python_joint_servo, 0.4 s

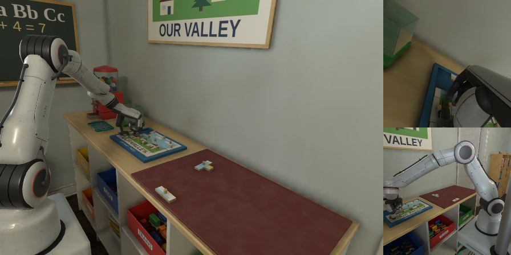R joints -50 28 92 -64 62 75, 579 420 15, 5 -4 -100, 97 -25 5, 9, tips 25 44 154, 25 87 157, 9 61 104, -14 59 90, -31 56 80. Torso joints 355. Base. Camera 50 -639 479, 63 70 -33, 75 -65 5
arm.servo_j([-0.869, 0.488, 1.601, -1.125, 1.074, 1.306])
arm.gripper.move(0.009)
arm.move_thumb(0.025, 0.044, 0.154)
arm.move_index(0.025, 0.087, 0.157)
arm.move_middle(0.009, 0.061, 0.104)
arm.move_ring(-0.014, 0.059, 0.090)
arm.move_little(-0.031, 0.056, 0.080)
torso.move(0.355)
base.move(0.000, 0.000, 0.000)

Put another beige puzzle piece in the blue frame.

arm.servo_j([-0.870, 0.478, 1.592, -1.120, 1.090, 1.285])
arm.gripper.move(0.008)
arm.move_thumb(0.024, 0.045, 0.154)
arm.move_index(0.024, 0.087, 0.156)
arm.move_middle(0.009, 0.062, 0.106)
arm.move_ring(-0.014, 0.058, 0.093)
arm.move_little(-0.030, 0.056, 0.084)
